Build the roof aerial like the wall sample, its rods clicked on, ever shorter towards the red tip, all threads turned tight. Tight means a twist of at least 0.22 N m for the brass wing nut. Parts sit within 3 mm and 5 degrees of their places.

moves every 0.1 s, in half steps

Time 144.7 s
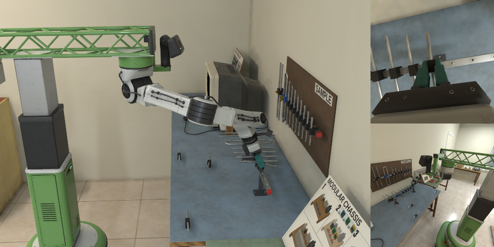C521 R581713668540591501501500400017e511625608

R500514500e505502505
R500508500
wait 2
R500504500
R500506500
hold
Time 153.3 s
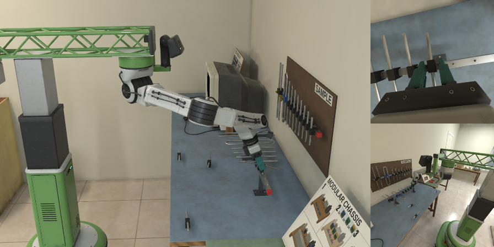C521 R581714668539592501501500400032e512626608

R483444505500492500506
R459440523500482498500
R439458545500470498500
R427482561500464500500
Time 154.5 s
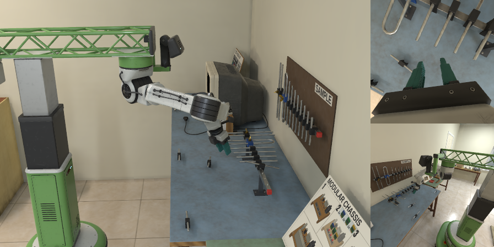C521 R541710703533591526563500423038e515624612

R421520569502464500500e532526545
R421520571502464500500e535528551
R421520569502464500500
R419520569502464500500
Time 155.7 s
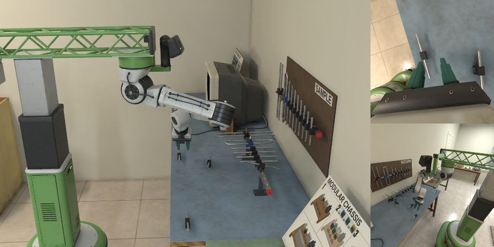C521 R492724747504589545600500491038e534646656

R468528536500480500500e506512556
R485518519502488502500
R495506505
R500500500500500500500
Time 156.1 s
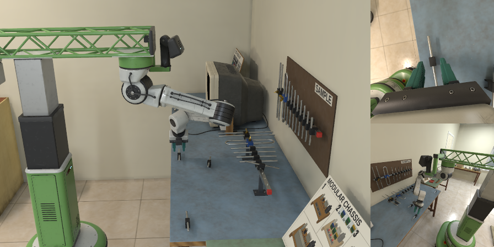C521 R487729752499589545600500501038e535647663

hold
hold
R499520506
R498540511500498500500
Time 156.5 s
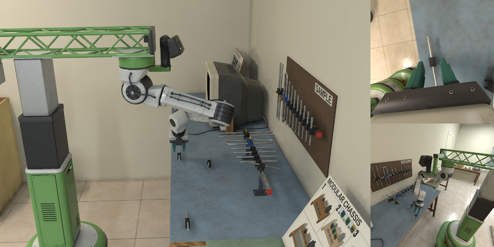C521 R487730752500589545600500501038e535649664

R498544513
R500534510
R499520506
hold
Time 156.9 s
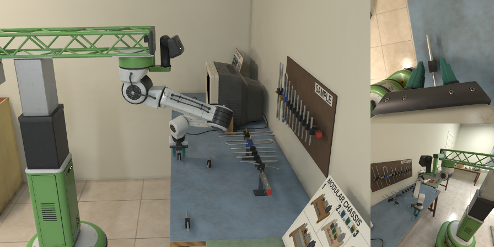C521 R487738755499589545600500502038e533654666

hold
R500500500500500500470
hold
hold
hold
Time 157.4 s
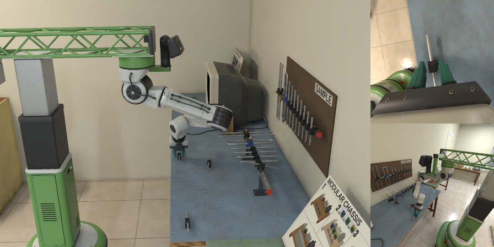C521 R487738755499589545600500502028e533654666

hold
hold
hold
hold
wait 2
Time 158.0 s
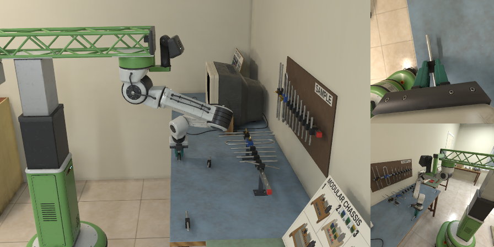C521 R487738755499589545600500502017e533654666

R502472498
R505446495500504500500e511466494
R523432478500514500500e511456470
R543430458500526500500e505456436
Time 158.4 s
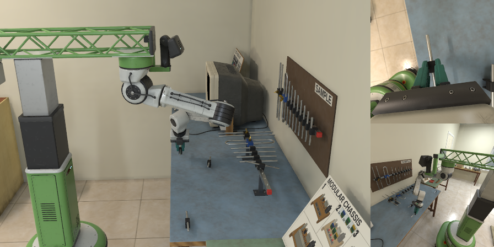C521 R490727751502589545600500495017e535648663

R562440438500532500500e496456409
R573454428500534500500e488454398
R578464423500534500500
R578468423500534500500
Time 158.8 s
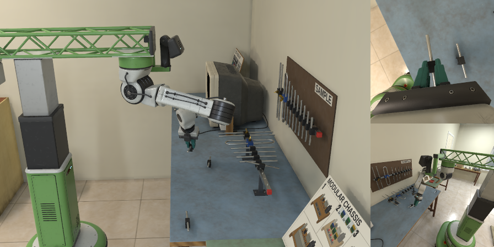C521 R506717736513589543595500470017e532638643

R580472421500534500500
R580472421500534500500e462450409
R578472421500536500500e460450422
R578472421500536500500
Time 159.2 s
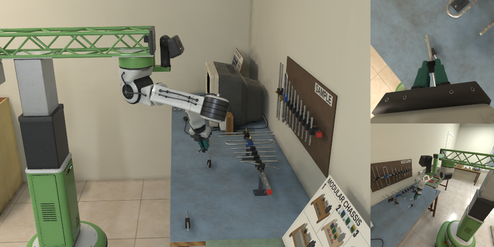C521 R522711719524589538585500447017e524628623

R579472419500534500500
R579470419500534500500
R579470419500534500500
R578470421500534500500e458460459
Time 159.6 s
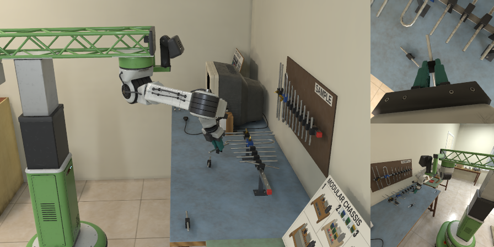C521 R539705702532589531569501427017e513619610

R577472420500534498500e462460466
R577472420500534498500
R577472418500534500500
R577472418500534500500
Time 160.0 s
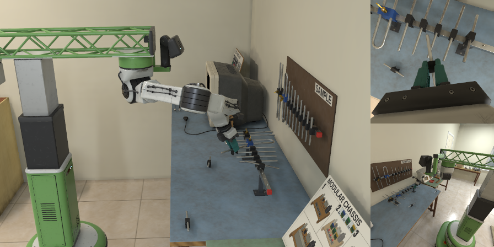C521 R555699684539589522548501413017e505611603

R579476417500534500500
R579480419498534500500
R579486417498534498500
R577494418500534498500
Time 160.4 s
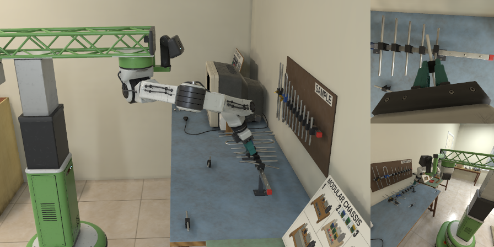C521 R571696666543589511525500403017e501609600

R568516425500534500500
R556538437500532500500
R532552464500526498500
R512550486500518498500e519524513
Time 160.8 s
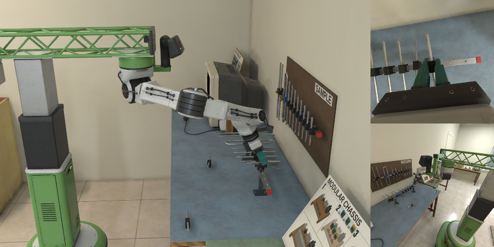C521 R581704655545589502504501400017e502615600

R500532500e512512508
R498510500498504500500
R498500500
R500500502500500500500
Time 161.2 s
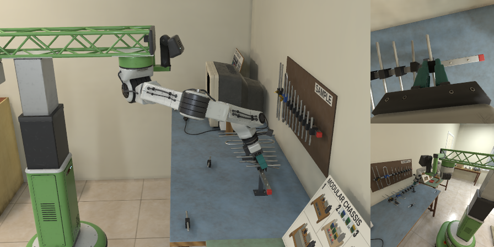C521 R581707655545589500501500400017e504616601

hold
hold
R498512500
R496524501500500502500
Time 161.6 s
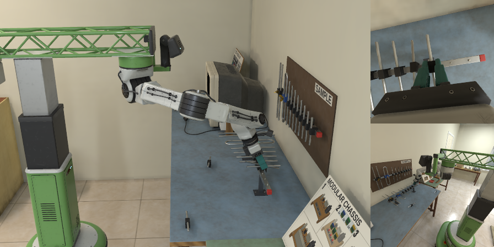C521 R581707655545589501501500400017e504617601

R498524502
R500516502
R498514500
R498514500
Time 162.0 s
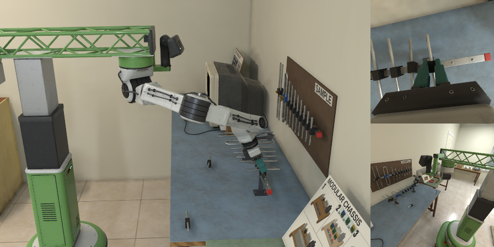C521 R581712656544590501501500400017e505620602

R500516500
R500514500
R502516500
R504522499
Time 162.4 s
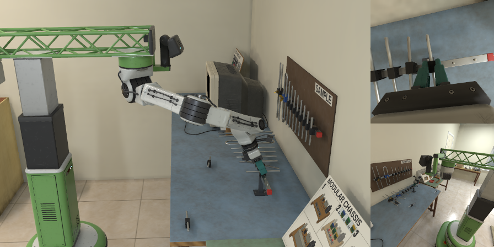C521 R581714656545590501501500400017e505622602

hold
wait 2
R502516500
hold
R502510500
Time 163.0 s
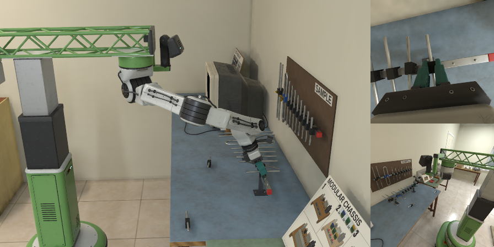C521 R581715656545589501501500400017e505622602

R500500500
R500494500
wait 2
R500496500500500500515
hold
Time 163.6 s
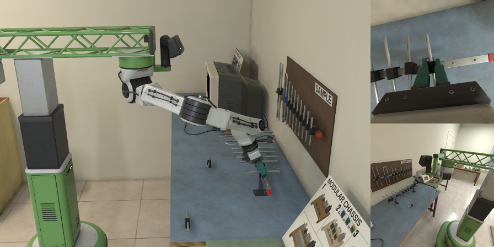C521 R581715656545590501502500400017e505622602

hold
hold
R498502500
hold
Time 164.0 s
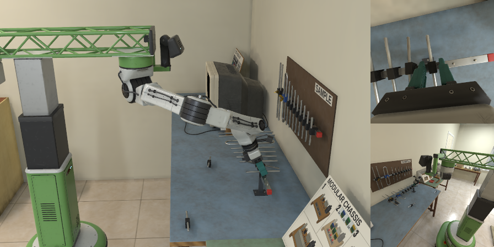C521 R581714656545590501501500400032e505622602

hold
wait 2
R485476495500504500500
R467456485500510500506
R446462471500522500500
